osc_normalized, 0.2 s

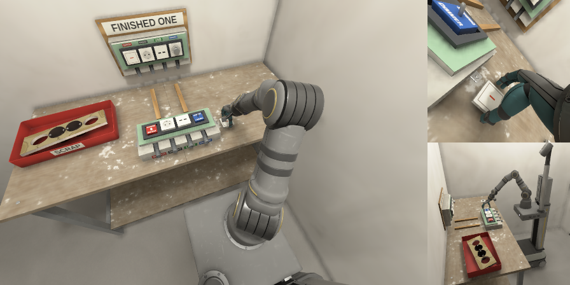R 514 -121 27, 0 0 -100, 100 0 0, 69, tips 13 -1 104, 20 80 105, 5 80 105. Base. Camera 7 134 642, 54 -19 -82, -34 -94 0

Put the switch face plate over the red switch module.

[0.000, -0.003, -0.022, 0.000, 0.000, 0.000, -0.70, 0.000, 0.000, 0.000, 0.000, 0.000, 0.000, 0.000, 0.000, 0.000, 0.000, 0.000, 0.000]
